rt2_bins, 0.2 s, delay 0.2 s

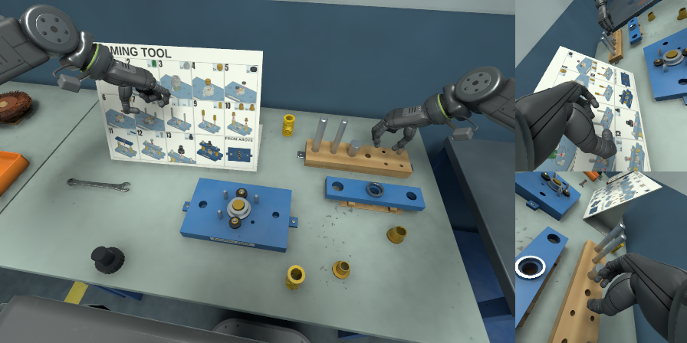R 592 -238 98, 0 0 -100, 27 96 0, 28, tips 13 19 105, 20 59 106, 6 59 105, -8 34 56, -18 33 50. L 516 320 191, 0 0 -100, -53 85 0, 26, tips 13 -13 91, 13 -66 92, 6 -37 63, -9 -34 56, -18 -33 50. Base. Head 9 53. Camera 127 12 548, 59 10 -80, 16 -99 0

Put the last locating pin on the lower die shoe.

0 133 121 119 128 127 118 169 128 128 128 128 128 128 128 128 128 128 128 128 128 128 128 128 128 128 128 128 128 172 128 128 128 128 128 128 128 128 128 128 128 128 128 128 128 128 128 128 128 128
